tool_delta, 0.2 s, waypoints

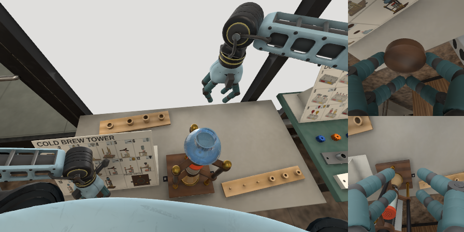R 142 396 325, 0 100 0, 100 0 -3, 30, tips 18 -23 131, 19 23 131, -19 23 131, -19 -23 131. L -287 630 44, -14 94 -30, 90 0 -43, 49, tips 19 31 131, 19 -34 131, -19 -8 125, -19 7 125. Base. Camera 777, 0 85 52, 100 0 0

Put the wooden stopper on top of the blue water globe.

R500500500500500500501t500499500i500500500m500500500r500501500 L528507431500499498486t500481495i500530492m500501500r500499500 B500500500
